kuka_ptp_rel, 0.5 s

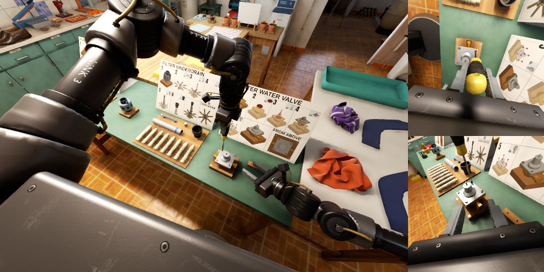R joints 43 45 -92 123 11 -31 -131, 449 -64 132, 55 72 -43, 79 -61 0, 46. L joints 107 6 -117 90 -65 17 71, 540 74 231, 0 0 -100, 98 -22 0, 33. Torso joints 817. Base. Camera 121 24 705, 58 20 -79, 32 -95 0

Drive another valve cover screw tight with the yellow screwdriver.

R: PTP_REL {A1 0.09, A2 0.02, A3 0.01, A4 0.04, A5 -0.09, A6 -0.04, A7 0.12}
L: PTP_REL {A1 4.74, A2 -3.13, A3 -8.99, A4 0.84, A5 10.01, A6 4.09, A7 -57.35}
L: GRIP(0.2)
